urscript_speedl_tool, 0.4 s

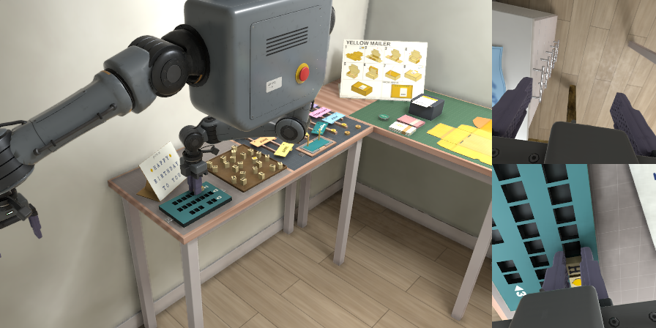R -182 946 1350, 0 100 0, -70 0 71, 18. L -586 792 895, 0 100 0, 71 0 71, 94. Base. Camera 977, 0 53 85, 100 0 0

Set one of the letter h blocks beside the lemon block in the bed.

speedl(in_tool([-0.001, 0.000, 0.001, 0.00, 0.00, 0.00]), a=5) # right
rq_move(165) # right
speedl(in_tool([0.000, 0.000, 0.000, 0.00, 0.00, 0.00]), a=5) # left
rq_move(0) # left
set_base([0.000, 0.000, 0.000])
